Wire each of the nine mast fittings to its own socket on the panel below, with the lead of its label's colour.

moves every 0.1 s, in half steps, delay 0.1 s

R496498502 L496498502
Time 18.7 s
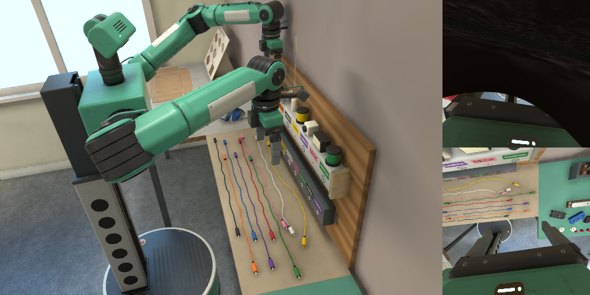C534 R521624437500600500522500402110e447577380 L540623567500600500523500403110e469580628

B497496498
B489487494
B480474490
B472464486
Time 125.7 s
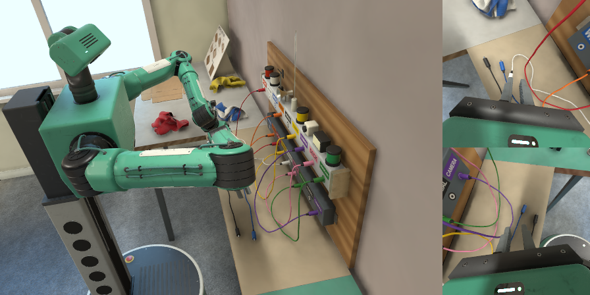C534 R504694471531582452415501447024e497615411 L485701580533580550588494453016e439630636

hold
hold
hold
hold
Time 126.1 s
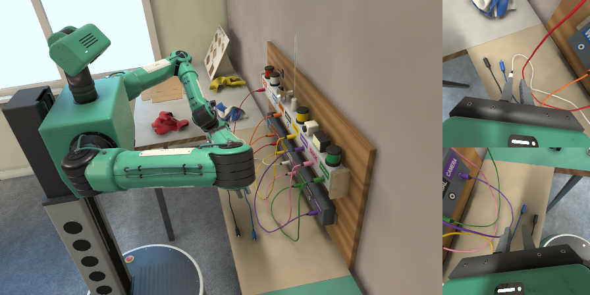C534 R504694471531582452415501447024e497615411 L485701580533580550588494453016e439630636

hold
hold
hold
hold
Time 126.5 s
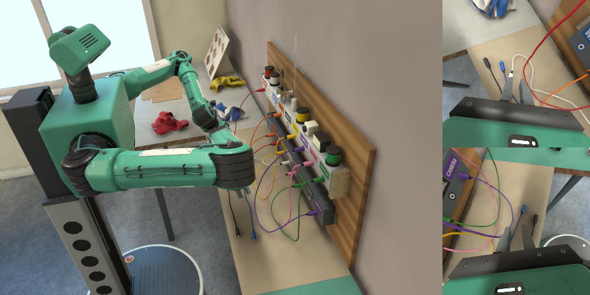C534 R504694471531582452415501447024e497615411 L485701580533580550588494453016e439630636

hold
hold
hold
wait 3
R497494496 L498492498500500500508
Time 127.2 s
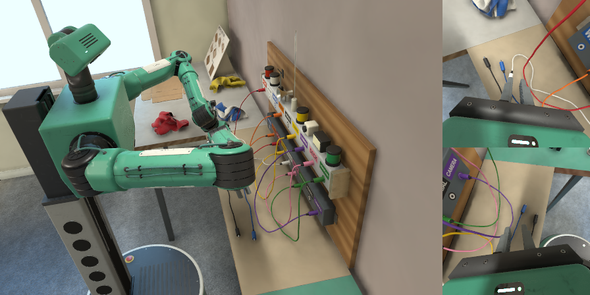C534 R504694471531582452415501447024e496615411 L485701580533580550588494453016e439630636

R497494492500502500500 L494490503
R493510481500506500500 L483502510500498500500e489498508
R487532467500512500500 L474520520500494500500e484502512
R485544450500522500500 L472532530500486502500
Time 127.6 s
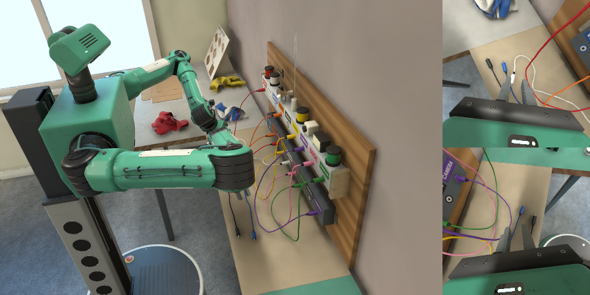C534 R503697467528582451413501451024e496616409 L482702582531580551589494455024e436629638

R487546439500528500500 L471538538499478504500
R487548437500532500500 L472540542499474504500
R489548439498532500500 L476536544501472504500
R498548446498532500500 L487532536501472504500
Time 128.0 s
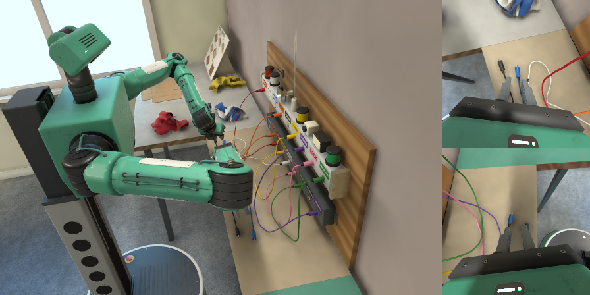C534 R500707454516582445404500472024e494623400 L477711591519581555596496472024e431634641

R510546458500532500500 L502528528499474504500
R527534480500530500500 L519520518499476504500e517506490
R538518499500526500500 L530510510499478504500e528502482
R533506505500516500500 L527504504500486502500
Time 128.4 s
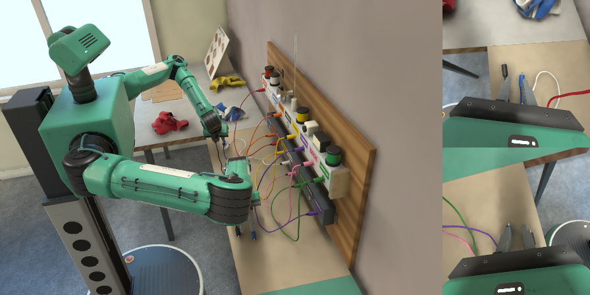C534 R506715449503582442400500494024e493629398 L480716596506582557600500490024e433635640

R521502503 L514500502500494500500
R508500501 L504498499500498500500
R500498500502500498500
hold
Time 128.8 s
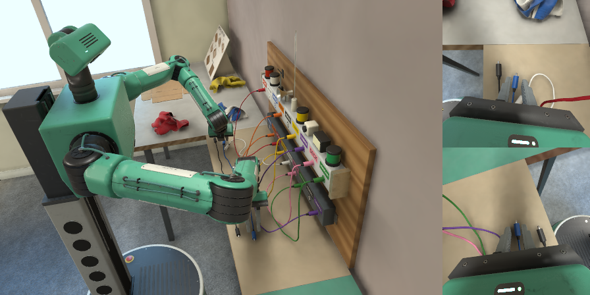C534 R509715450502582443400500497024e493629399 L483716596504582557600500494024e435636639

R498498500500500500500
hold
R498500498 L498500500
R497506496500502500500 L498506500
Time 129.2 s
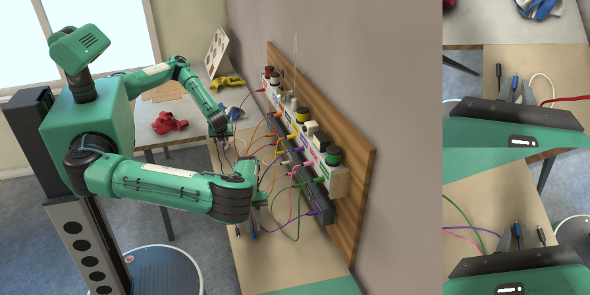C534 R509716450502582443400500497024e493629399 L483716596504582557600500493024e435636639

R497512496500506500500 L496512501
R499514496 L498516502
R500516498 L498516502
R498514498 L498514500
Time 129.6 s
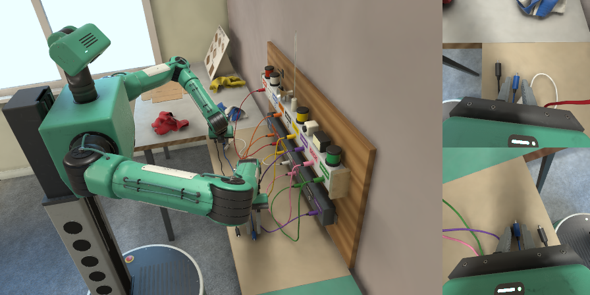C534 R509719449500582443400500500024e493631399 L483720597504582557600500493024e435637638

R498510498 L498510500
hold
hold
R498498498500500500476 L498498498500500500476
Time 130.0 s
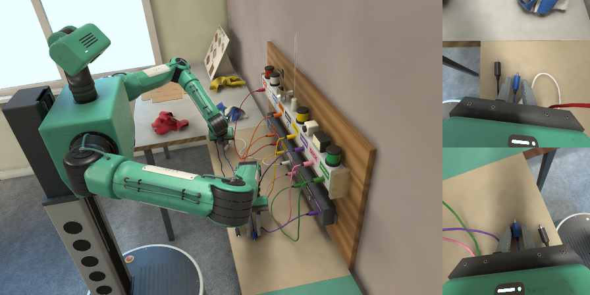C534 R509720449500582442400500500024e493632399 L483721597504582557600500493024e435638638

hold
hold
hold
hold
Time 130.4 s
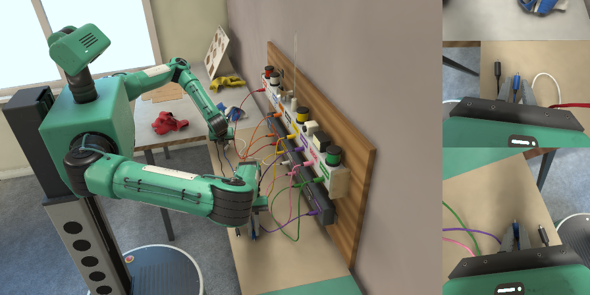C534 R509720449500582442400500500013e493632399 L482721597504582557600500493016e435638638

hold
hold
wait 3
R500498500
hold
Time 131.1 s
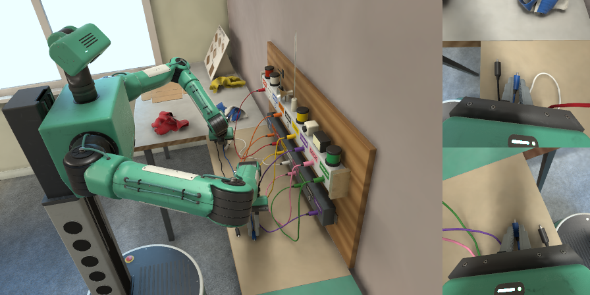C534 R509720449500582442400500500013e493632399 L482721597504582557600500493012e435638638

hold
R498500500
hold
R498496498
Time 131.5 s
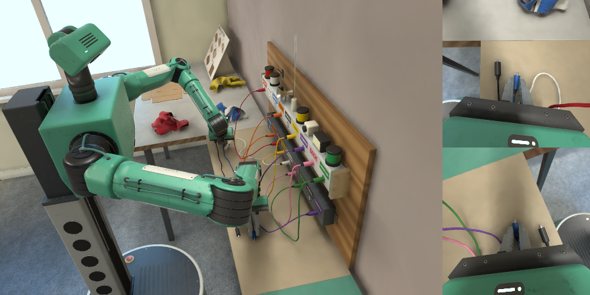C534 R509720449500582442400500500013e493632400 L482721597504582557600500493012e435638638

R494488499 L496494499
R486478498 L493490495
R467464495500498498500 L487480492500506500500
R448452489500494500500 L480472489500514500500
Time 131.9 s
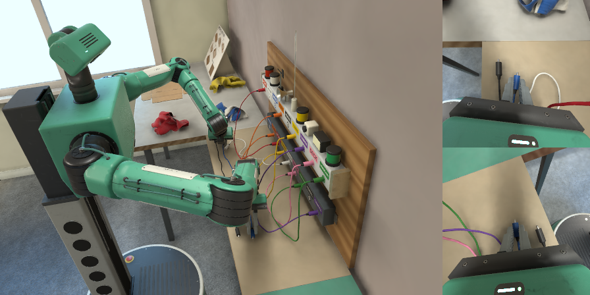C534 R505716449501582442400501499013e493630398 L481719596505582557600500492012e434638639

R429448486500484500500e493468477 L476466485500524500500e487482510
R422450489500474500500e494466483 L475464481500530500500e486478512
R435444515498468500500e504464512 L483464476500532500500e489478510
R456440545498464502500e517442552 L492464471500534500500e497480505
